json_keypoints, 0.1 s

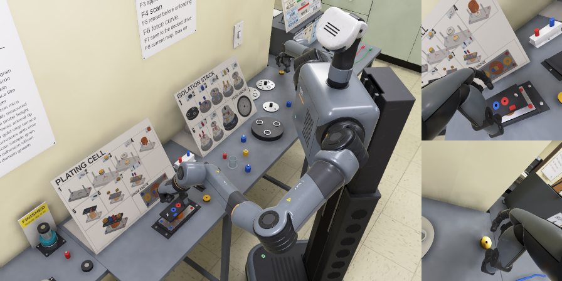R -41 -883 36, 0 0 -100, 25 -97 0, 24, tips 17 19 108, 26 74 109, 6 44 75, -13 40 67. L 561 60 90, -8 8 -99, -82 56 11, 36, tips 17 -10 115, 27 -82 116, 6 -45 68, -13 -42 61. Base. Camera 505 948 1167, -6 -74 -67, -100 8 0
{"right": {"points": [-41.4, -882.4, 155.5, -46.5, -861.6, 35.5, -35.4, -903.7, 35.6], "thumb": [17.3, 18.9, 107.8], "index": [26.4, 73.9, 109.3], "middle": [5.6, 43.9, 74.8], "ring": [-13.1, 40.3, 67.0]}, "left": {"points": [570.5, 50.8, 208.8, 538.1, 75.9, 92.6, 584.2, 44.1, 86.5], "thumb": [16.6, -10.5, 115.3], "index": [27.0, -82.0, 116.2], "middle": [5.6, -44.6, 68.4], "ring": [-13.4, -42.0, 60.6]}, "base": [0.0, 0.0, 0.000]}

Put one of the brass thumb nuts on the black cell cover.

{"right": {"points": [-41.3, -882.4, 155.5, -46.4, -861.7, 35.5, -35.4, -903.6, 35.6], "thumb": [17.4, 18.7, 108.0], "index": [26.4, 74.0, 109.4], "middle": [5.6, 43.8, 74.1], "ring": [-13.2, 40.3, 66.4]}, "left": {"points": [570.7, 50.4, 215.9, 537.5, 75.9, 99.9, 584.4, 43.6, 93.5], "thumb": [16.6, -9.9, 115.1], "index": [26.9, -83.1, 116.2], "middle": [5.6, -44.0, 73.9], "ring": [-13.4, -41.0, 65.6]}}
